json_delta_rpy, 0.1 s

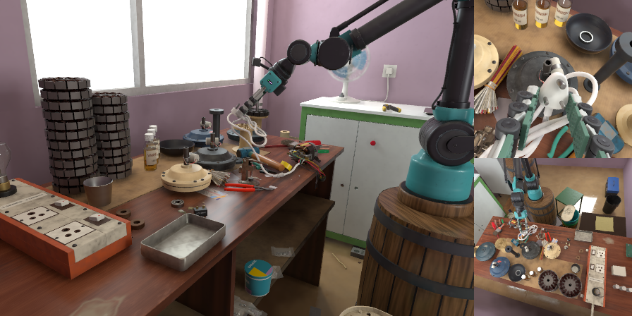R 734 -357 974, 58 -34 -74, -50 -87 1, 33. Camera 1030 716 1152, -24 -92 -30, -97 24 4

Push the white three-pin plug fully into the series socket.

{"arm": {"position": {"x": 6.4, "y": 9.0, "z": 4.7}, "rotation": {"roll": -0.1, "pitch": -0.3, "yaw": 0.8}, "grip": 0.01}}
